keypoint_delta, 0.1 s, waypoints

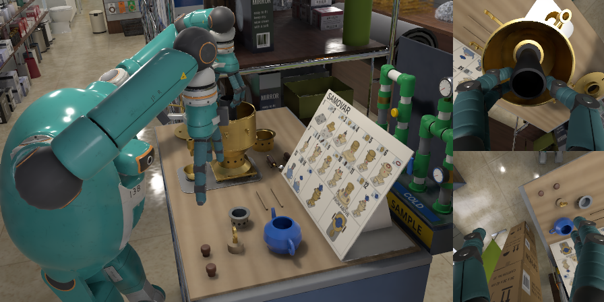R -62 413 703, 0 100 0, 13 0 99, 126, tips 0 -75 146, 12 74 147, -12 74 147. L -29 469 1227, 0 100 0, -76 0 65, 43, tips 0 31 145, 12 -30 146, -12 -29 146. Base. Camera 727, -3 46 89, 100 7 0

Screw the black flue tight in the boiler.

R499500500 L499499500496500499508499501t500502500i500497500m500497500 B500500500
